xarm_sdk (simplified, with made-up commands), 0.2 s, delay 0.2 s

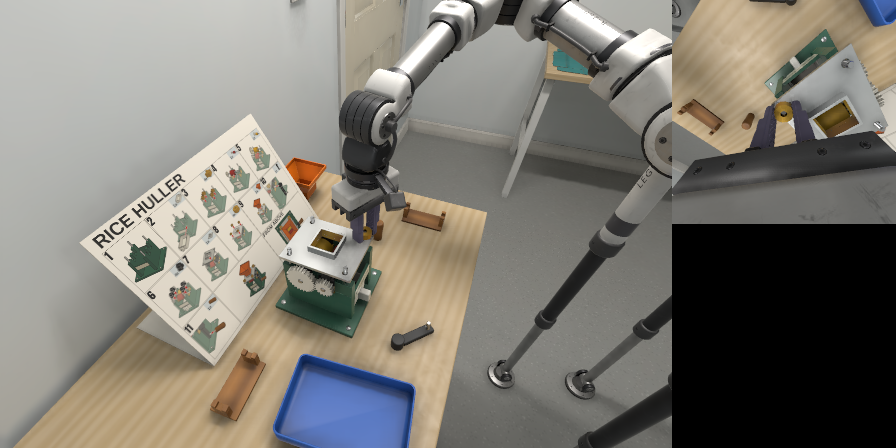R 670 -18 158, -1 1 -100, 71 70 0, 23. Base. Camera 669 437 614, 8 -71 -69, -100 -9 -2
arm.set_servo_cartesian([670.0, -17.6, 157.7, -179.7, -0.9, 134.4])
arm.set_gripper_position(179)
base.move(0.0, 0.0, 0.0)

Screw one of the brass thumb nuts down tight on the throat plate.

arm.set_servo_cartesian([668.9, -18.0, 157.7, -178.8, 0.1, 81.4])
arm.set_gripper_position(3)
base.move(0.0, -0.1, 0.0)
